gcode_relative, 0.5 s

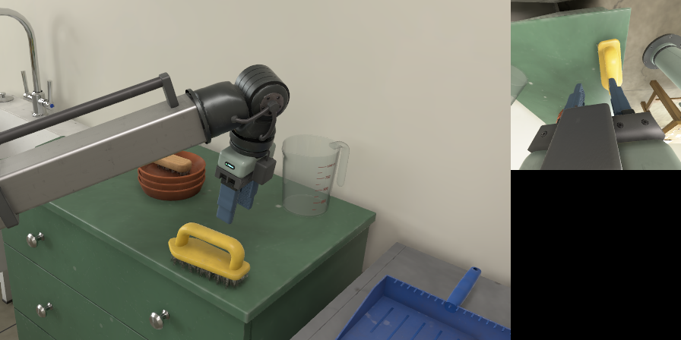R 942 274 125, -12 17 -98, -64 -76 -5, 47. Camera 847 -559 591, 13 89 -43, 99 -12 6

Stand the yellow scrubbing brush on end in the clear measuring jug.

G91 G1 X19.5 Y-56.2 Z1.1 A1.7 B1.0 C0.1 S47.1
